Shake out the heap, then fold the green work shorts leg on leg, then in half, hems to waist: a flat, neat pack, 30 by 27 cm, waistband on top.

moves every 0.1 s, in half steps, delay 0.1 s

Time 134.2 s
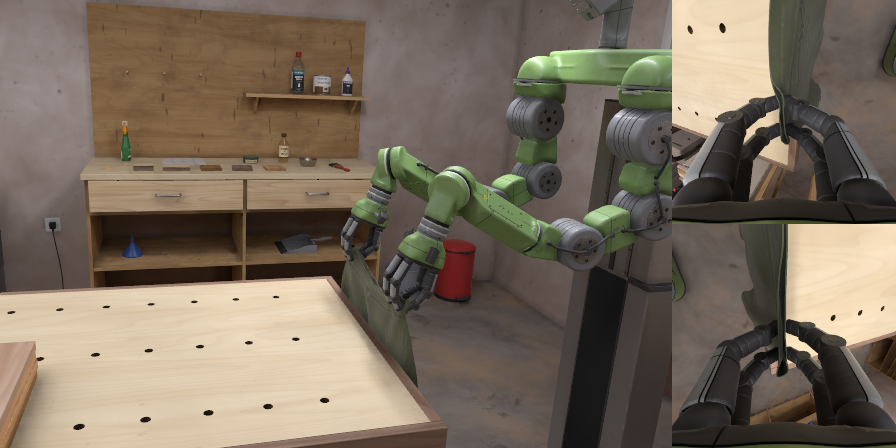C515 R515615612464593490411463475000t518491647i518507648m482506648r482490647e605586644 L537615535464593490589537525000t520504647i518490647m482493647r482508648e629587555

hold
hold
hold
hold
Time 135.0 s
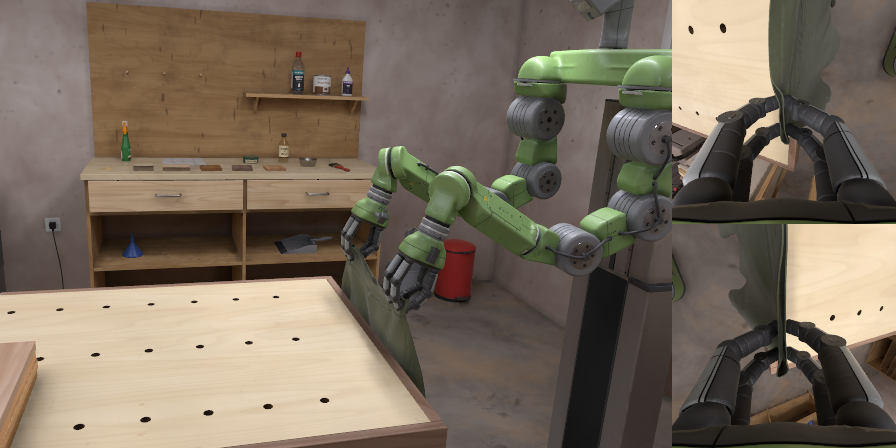C515 R515615612464593490411462475000t518491647i518507648m482506648r482490647e604586644 L537614535464593490589537525000t520504647i518490647m482493647r482508648e629588555

hold
hold
hold
hold
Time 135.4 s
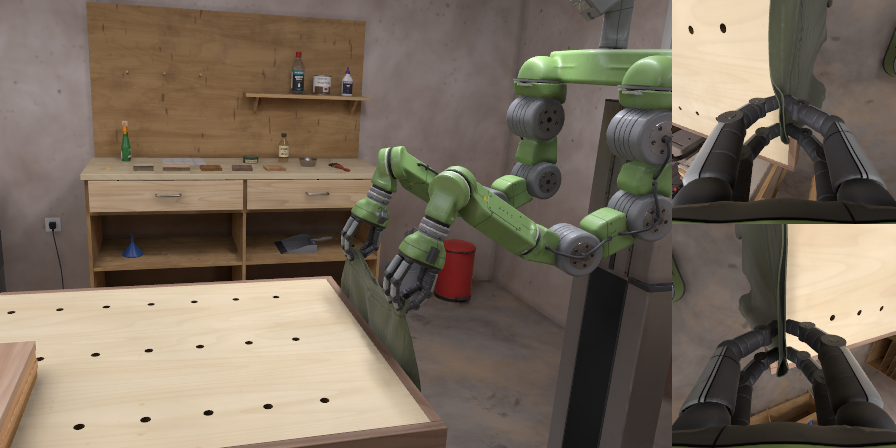C515 R515615612464593490411462475000t518491647i518507648m482506648r482490647e604586644 L537615535464593490589537525000t520504647i518490647m482493647r482508648e629588555

hold
hold
hold
hold
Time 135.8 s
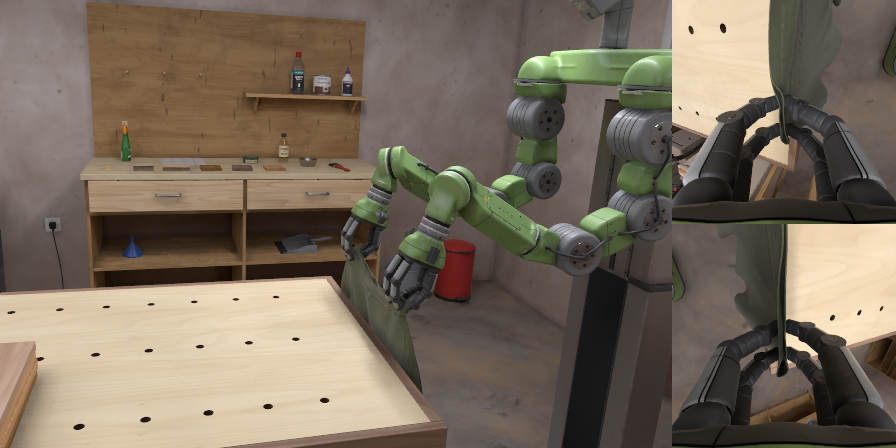C515 R515615612464593490411462475000t518491647i518507648m482506648r482490647e604586644 L537615535464593490589537525000t520504647i518490647m482493647r482508648e629588555

hold
hold
hold
hold
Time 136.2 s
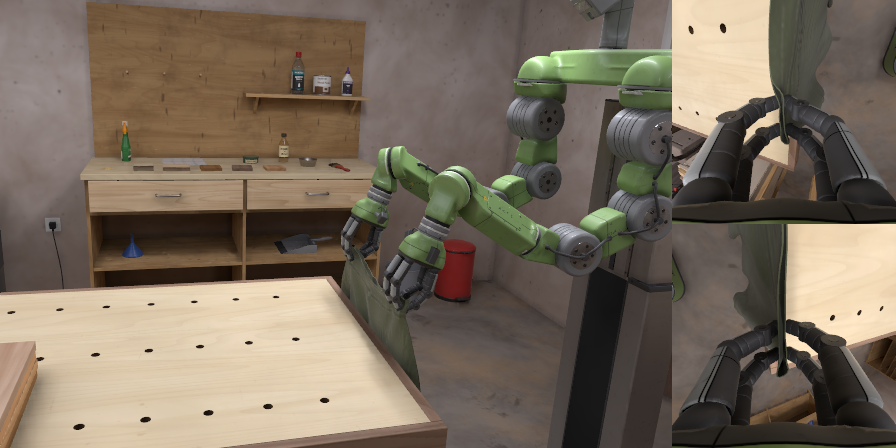C515 R515615612464593490411462475000t518491647i518507648m482506648r482490647e604586644 L537615535464593490589537525000t520504647i518490647m482493647r482508648e629588555

hold
hold
hold
hold
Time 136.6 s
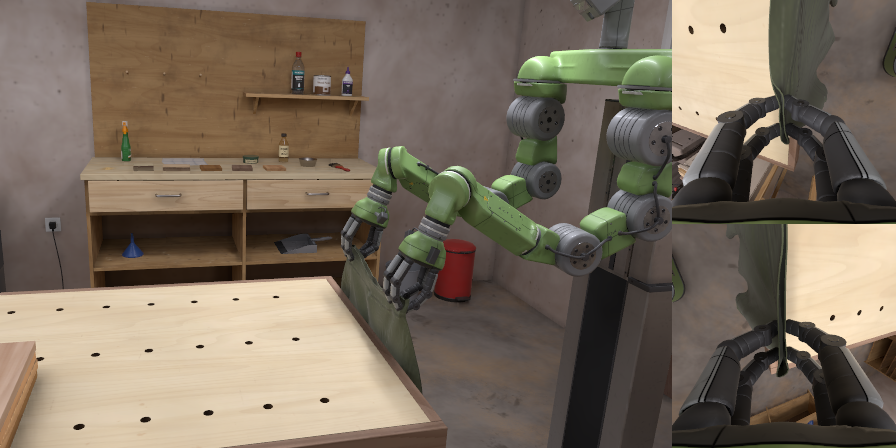C515 R515615612464593490411462475000t518491647i518507648m482506648r482490647e604586644 L537615535464593490589537525000t520504647i518490647m482493647r482508648e629588555

hold
hold
hold
hold
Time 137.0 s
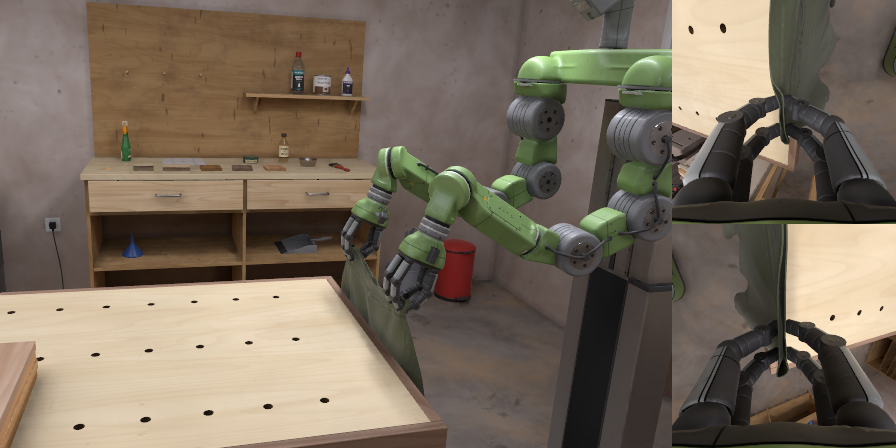C515 R515615612464593490411462475000t518491647i518507648m482506648r482490647e604586644 L537615535464593490589537525000t520504647i518490647m482493647r482508648e629588555

hold
hold
hold
hold
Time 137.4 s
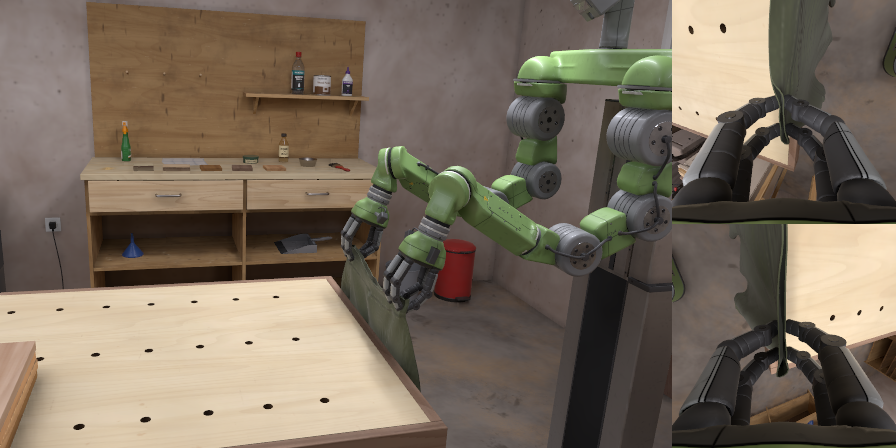C515 R515615612464593490411462475000t518491647i518507648m482506648r482490647e604586644 L537615535464593490589537525000t520504647i518490647m482493647r482508648e629588555

hold
hold
hold
hold
